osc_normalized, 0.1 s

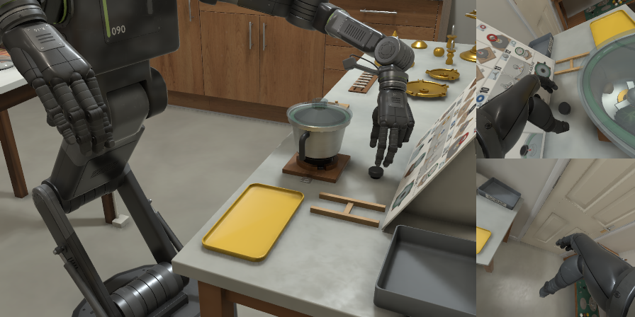R 424 -379 320, 0 0 -100, 100 0 0, 96, tips 15 -12 123, 21 106 124, 4 106 125, -13 107 122, -28 104 102. L 543 279 66, -11 -9 -99, -64 77 0, 78, tips 15 0 125, 24 -94 126, 6 -94 125, -10 -40 66, -21 -39 59. Base. Camera 991 -700 584, -59 67 -46, 76 65 -3

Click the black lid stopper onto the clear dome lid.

[0.000, 0.000, 0.000, 0.000, 0.000, 0.000, -1.00, 0.000, 0.000, 0.000, 0.000, 0.000, 0.000, 0.000, 0.000, 0.000, 0.000, 0.000, 0.000, 0.000, 0.000, 0.000, 0.004, -0.002, -0.024, 0.000, 0.000, 0.000, -0.54, -0.001, -0.029, 0.001, 0.000, 0.016, 0.000, 0.000, 0.028, 0.000, 0.000, 0.000, 0.000, 0.000, 0.000, 0.000, 0.000, 0.000, 0.000]
